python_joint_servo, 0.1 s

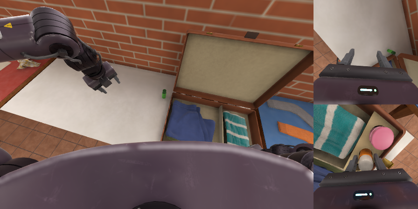R joints 87 128 -130 115 -50 -15 -38, 119 -500 75, 0 0 -100, -95 -32 0, 49. L joints 125 53 -116 125 -75 4 18, 452 204 336, 27 -1 -96, 60 -78 17, 69. Torso joints 822. Base. Camera 118 -4 735, 49 -2 -87, -4 -100 0
right.servo_j([1.515, 2.240, -2.261, 2.008, -0.871, -0.256, -0.661])
right.gripper.move(0.049)
left.servo_j([2.174, 0.932, -2.020, 2.176, -1.305, 0.064, 0.318])
left.gripper.move(0.069)
torso.move(0.822)
base.move(0.000, 0.000, 0.000)

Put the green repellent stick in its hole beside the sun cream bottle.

right.servo_j([1.486, 2.263, -2.203, 2.039, -0.905, -0.245, -0.650])
left.servo_j([2.174, 0.934, -2.020, 2.177, -1.305, 0.064, 0.317])
